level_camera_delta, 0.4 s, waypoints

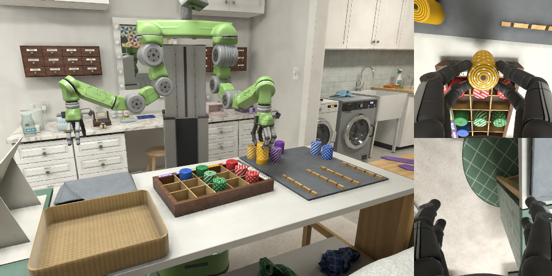R -634 358 1290, 0 100 0, 22 0 -98, 126, tips 18 -74 147, 18 74 147, -18 74 147, -18 -74 147. L 247 367 1188, 1 100 1, 45 1 -89, 35, tips 19 26 145, 18 -25 146, -18 -25 146, -18 26 146. Base. Camera 535, 0 27 96, 100 1 0

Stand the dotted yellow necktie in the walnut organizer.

R500500500t500500500i500500500m500500500r500500500 L400501389499500501485t500493498i500511497m500512496r500488497 B500500500
